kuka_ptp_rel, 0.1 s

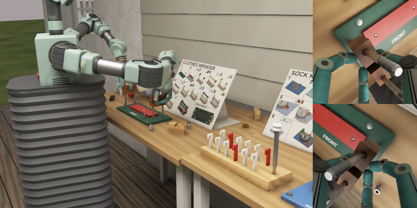R joints 79 40 -81 104 -108 90 -70, 466 -100 110, -10 40 -91, 23 -88 -41, 22, tips 0 -28 148, 8 12 142, -9 12 142. L joints -55 124 35 132 -97 40 -22, 384 208 112, 11 -40 -91, 24 -88 41, 32, tips 0 28 148, 17 -15 146, -17 -14 146. Torso joints 324. Base. Camera 6 -1634 566, 27 92 -28, 96 -29 -3

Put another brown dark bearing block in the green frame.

R: PTP_REL {A1 -1.36, A2 -0.16, A3 -0.42, A4 -0.60, A5 -0.62, A6 -1.24, A7 -0.24}
R: GRIP(7.5)
R: SET_index({index_x 1.0, index_y 0.5, index_z 0.9})
R: SET_middle({middle_x -0.9, middle_y 1.0, middle_z 0.8})
L: PTP_REL {A1 -1.44, A2 1.35, A3 -1.73, A4 -0.68, A5 -2.29, A6 -3.06, A7 2.84}
L: GRIP(17.0)
L: SET_thumb({thumb_x 0.0, thumb_y -1.7, thumb_z -0.9})
L: SET_index({index_x -1.8, index_y 1.3, index_z -1.0})
L: SET_middle({middle_x 2.0, middle_y 1.5, middle_z -0.8})
